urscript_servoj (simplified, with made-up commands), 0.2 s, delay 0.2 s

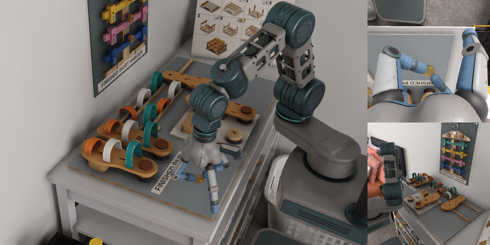R joints 25 -93 19 106 1 55 17, 356 277 54, 1 0 -100, 65 76 1, 18, tips 0 -18 127, 103 0 153, 0 19 127, -108 0 150. Torso joints 503. Base. Camera 37 1078 876, 34 -73 -59, -88 -47 6
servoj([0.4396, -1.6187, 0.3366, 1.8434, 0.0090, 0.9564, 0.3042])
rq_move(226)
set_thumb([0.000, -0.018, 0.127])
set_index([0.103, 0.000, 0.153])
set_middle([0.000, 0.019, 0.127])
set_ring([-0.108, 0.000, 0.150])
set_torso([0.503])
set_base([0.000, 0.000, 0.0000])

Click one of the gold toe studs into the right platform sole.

servoj([0.6224, -1.5708, 0.1865, 1.9758, 0.0063, 0.9771, 0.0761])
rq_move(250)
set_thumb([0.000, -0.016, 0.126])
set_index([0.102, 0.000, 0.153])
set_middle([0.000, 0.016, 0.125])
set_ring([-0.102, 0.000, 0.154])
set_base([0.000, 0.000, 0.0003])
